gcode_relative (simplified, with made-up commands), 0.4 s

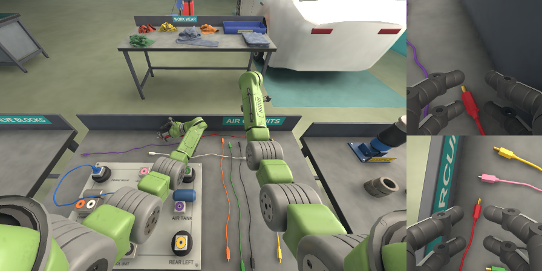R 682 -245 146, 7 -29 -95, -98 -22 0, 19, tips 18 -18 147, 18 18 147, -18 17 147, -18 -17 147. L 663 260 49, 21 85 -48, 97 -24 0, 20, tips 18 18 147, 18 -18 147, -18 -18 146, -18 18 147. Base. Camera 111 2 719, 63 2 -78, 3 -100 0

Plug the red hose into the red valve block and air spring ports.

T1 G91 G1 X0.0 Y0.0 Z0.0 A0.0 B0.0 C0.0 S19.8
T2 G91 G1 X2.4 Y0.3 Z-20.2 A0.2 B-0.4 C-0.4 S20.0
